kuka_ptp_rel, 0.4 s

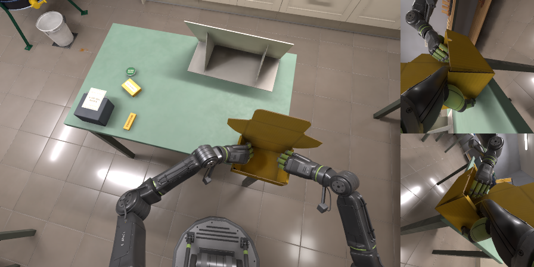R joints 20 44 -15 102 78 -66 -66, 493 -232 35, 40 7 -92, 19 97 16, 13, tips 16 36 123, 21 64 125, 4 64 125, -12 64 121, -28 63 110. L joints 50 20 -61 87 65 -47 -64, 536 -52 20, 55 -18 -81, 22 97 -6, 33, tips 15 -22 125, 21 -71 126, 4 -68 125, -13 -65 122, -28 -66 109. Torso joints 384. Base. Camera 289 55 909, 33 7 -94, 9 -99 -4

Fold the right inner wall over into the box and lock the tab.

R: PTP_REL {A1 0.07, A2 0.02, A3 -0.01, A4 -0.09, A5 0.24, A6 -0.19, A7 -0.15}
R: GRIP(0.0)
R: SET_thumb({thumb_x 0.3, thumb_y 5.6, thumb_z -3.0})
R: SET_index({index_x -0.5, index_y -2.8, index_z -1.2})
R: SET_middle({middle_x -0.6, middle_y -3.1, middle_z -1.4})
R: SET_ring({ring_x 0.4, ring_y -2.1, ring_z -0.2})
L: GRIP(28.8)
